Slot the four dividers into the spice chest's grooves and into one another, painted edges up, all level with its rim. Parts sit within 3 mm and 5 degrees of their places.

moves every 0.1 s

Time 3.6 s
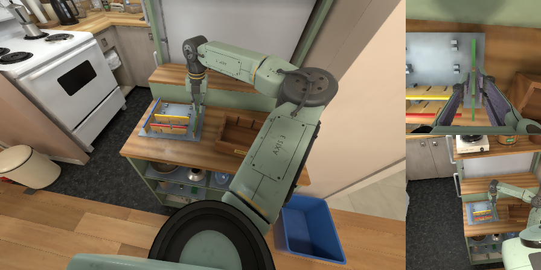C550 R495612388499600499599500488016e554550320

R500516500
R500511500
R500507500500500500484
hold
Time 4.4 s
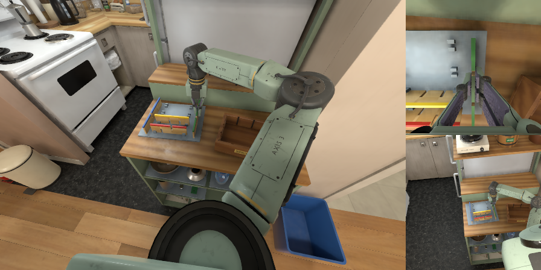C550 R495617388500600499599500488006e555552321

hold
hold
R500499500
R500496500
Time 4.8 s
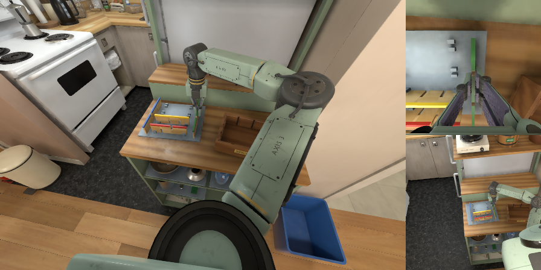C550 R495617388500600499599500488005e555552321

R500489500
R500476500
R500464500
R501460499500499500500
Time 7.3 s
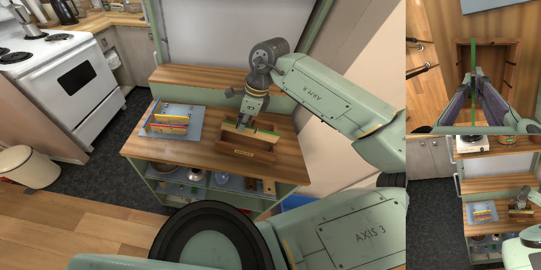C550 R536600347495600502530500595005e588558272

R500507500
R500506500
R501506500
R502505500
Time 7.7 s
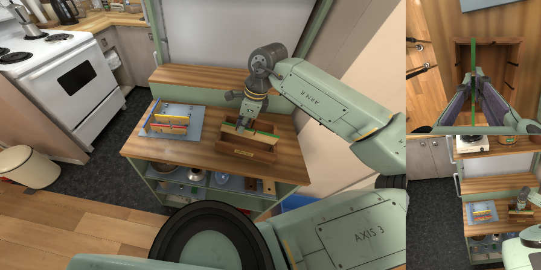C550 R537603347495600502530500595005e589559271

R502504499
R501505499500500498500
R500506500499500497500
R499507501499500496500
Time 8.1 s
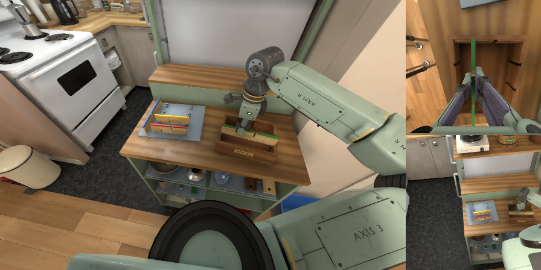C550 R537605347497600501530500595005e589559272

R499509501499500497500
R499511500
R499511500500500499500
R499512500
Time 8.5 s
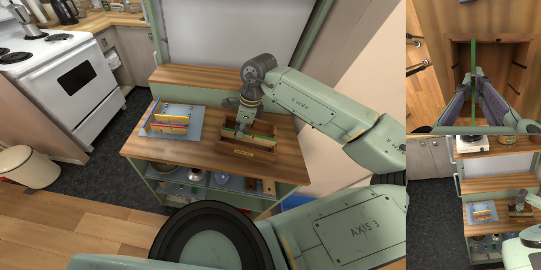C550 R536609347500600501530499595005e588560273

R499513500
R500512500
R500511500
R500509500
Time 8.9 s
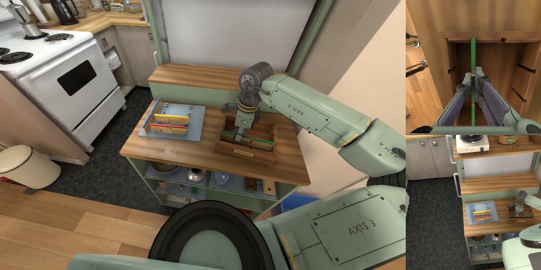C550 R536615347500600500530500595005e589562273

R500508500
hold
hold
hold
R500501500499500500512
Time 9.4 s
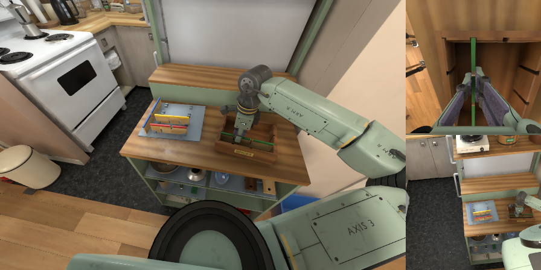C550 R536616347500600501530499595005e589563273

hold
R500501500500500500500
R500500500
hold
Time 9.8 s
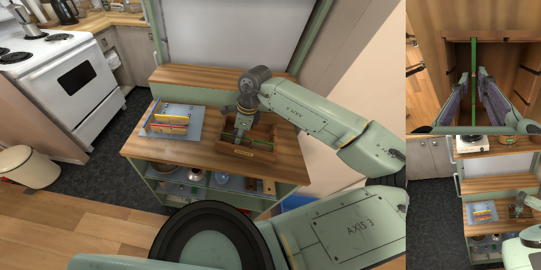C550 R536616347500600500530500595018e589563274

hold
R500497500
R500492500
R500482500
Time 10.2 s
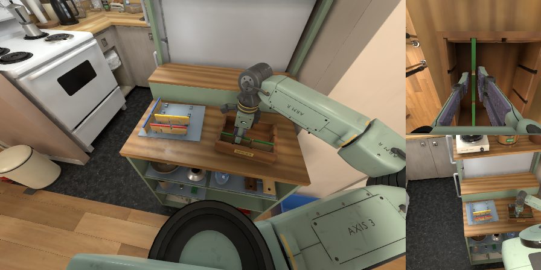C550 R536614347500600500530500595018e589562274

R500471501
R498469501500502500500
R494475501500507500500
R487486503500516500500
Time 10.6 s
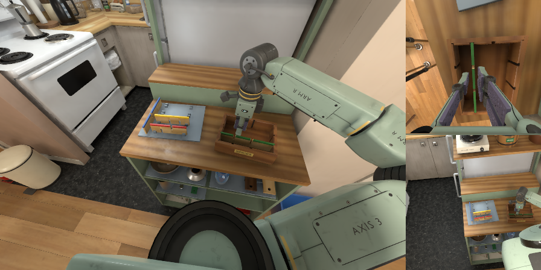C550 R535602347500600501537499593018e587556274

R478494505500527500500
R470499507500536500500
R466500507500540500500
R464500507500543500500e484482524
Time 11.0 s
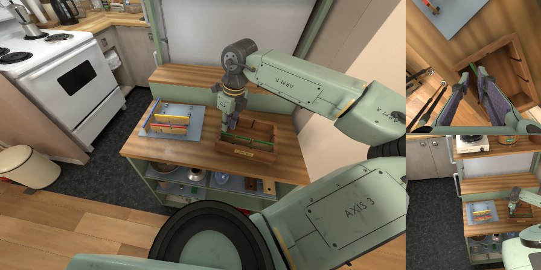C550 R522602350501600500579499562018e582548281

R464500508500545501500e486493527
R464500508500545501500e487503530
R465500508500544501500e486503529
R463500508501545500500e484503530
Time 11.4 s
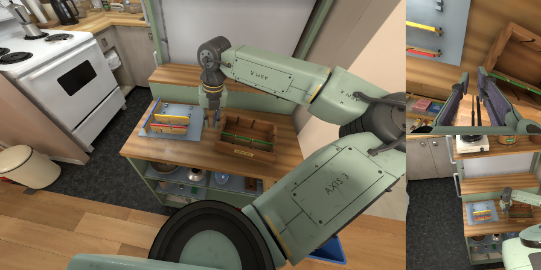C550 R506602353500600500600500500018e576546294

R464500508501544500500e482499528
R465500507500543500500e481500527
R464500508500544501500e479499526
R464500508501544501500e479504527
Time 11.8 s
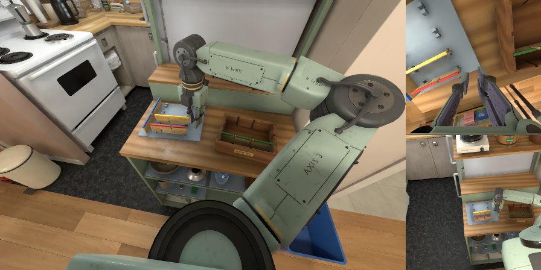C550 R491602357500600500580500440018e568546306

R464500508501544500500e477501526
R464500508501544500500e475497524
R464500507501544500500e475501523
R466500507500543501500e474498520
